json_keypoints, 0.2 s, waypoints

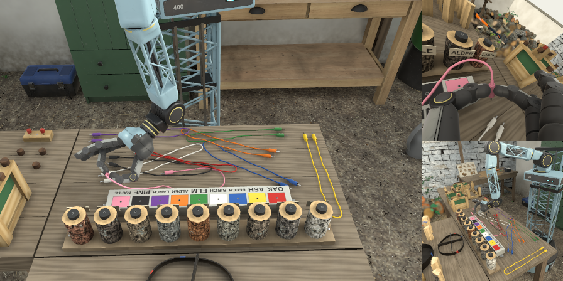R 618 -400 915, 41 -81 -42, -65 -58 49, 4, tips 0 -16 157, 30 95 176, 0 11 160, -30 94 177. Camera 1418 -291 1751, -70 19 -69, 28 96 -1
{"arm": {"points": [568.3, -302.9, 965.3, 625.5, -393.1, 909.2, 610.1, -406.9, 920.7], "thumb": [0.0, -15.8, 157.1], "index": [30.3, 95.0, 176.0], "middle": [0.0, 11.2, 159.8], "ring": [-30.3, 94.5, 176.7]}}

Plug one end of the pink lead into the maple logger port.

{"arm": {"points": [580.5, -278.8, 948.7, 644.1, -376.5, 918.4, 627.4, -386.7, 922.7], "thumb": [0.0, 3.0, 144.7], "index": [30.3, 94.7, 176.1], "middle": [0.0, -19.2, 136.9], "ring": [-30.3, 94.4, 176.7]}}
